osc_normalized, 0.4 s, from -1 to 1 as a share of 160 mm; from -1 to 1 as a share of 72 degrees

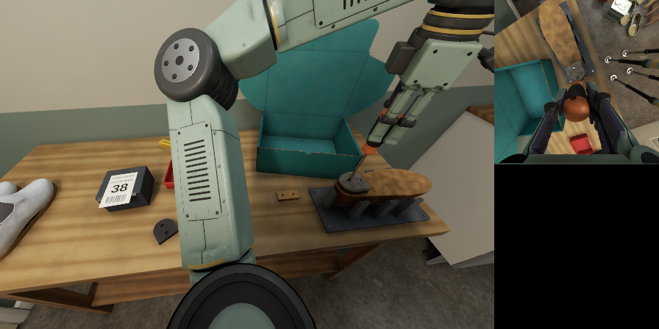R 506 -288 301, 2 -2 -100, -92 39 -3, 33. Base. Head -4 46. Camera 236 -5 499, 69 -5 -72, -7 -100 0

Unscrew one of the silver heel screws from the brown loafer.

[0.009, 0.012, 0.002, -0.014, 0.013, 0.694, 0.61, 0.000, 0.000, 0.000, 0.000, 0.000]
